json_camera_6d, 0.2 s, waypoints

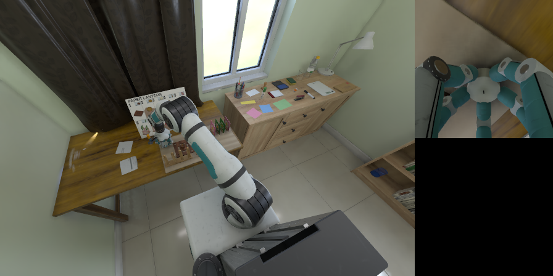R -306 37 1016, 0 60 80, -3 -80 60, 32, tips 0 -24 146, 23 -8 146, 14 19 146, -14 19 146, -23 -7 146. Base. Head -22 53. Camera 1620, 0 -60 -80
{"arm": {"position": [-0.306, 0.037, 1.016], "rotation": [-1.000, 0.024, -0.021, -0.032, -0.800, 0.600], "gripper": 0.032, "thumb": [0.000, -0.024, 0.146], "index": [0.023, -0.008, 0.146], "middle": [0.014, 0.019, 0.146], "ring": [-0.014, 0.019, 0.146], "little": [-0.023, -0.007, 0.146]}, "base": [0.000, 0.000, 0.000], "head": [-0.381, 0.928]}

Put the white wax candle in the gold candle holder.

{"arm": {"position": [-0.299, 0.024, 0.999], "rotation": [-1.000, 0.020, -0.018, -0.027, -0.800, 0.600], "gripper": 0.017, "thumb": [0.000, -0.015, 0.141], "index": [0.009, -0.003, 0.139], "middle": [0.005, 0.008, 0.139], "ring": [-0.005, 0.008, 0.138], "little": [-0.010, -0.003, 0.139]}, "base": [0.000, 0.000, 0.000], "head": [-0.380, 0.928]}
